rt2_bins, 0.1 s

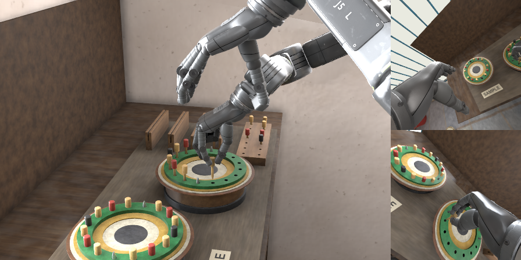R 464 47 150, 3 0 -100, 99 13 3, 5, tips 14 36 124, 24 55 125, 6 58 125, -10 41 61, -21 40 55. L 414 319 394, 0 0 -100, -100 5 0, 96, tips 15 12 123, 21 -106 124, 4 -106 125, -13 -107 122, -28 -104 102. Base. Camera 347 998 620, 15 -91 -39, -99 -16 0

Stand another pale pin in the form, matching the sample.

0 128 128 127 128 128 128 255 128 128 128 128 128 128 128 128 128 128 128 128 128 128 128 128 128 128 128 128 128 0 128 128 128 128 128 128 128 128 128 128 128 128 128 128 128 128 128 128
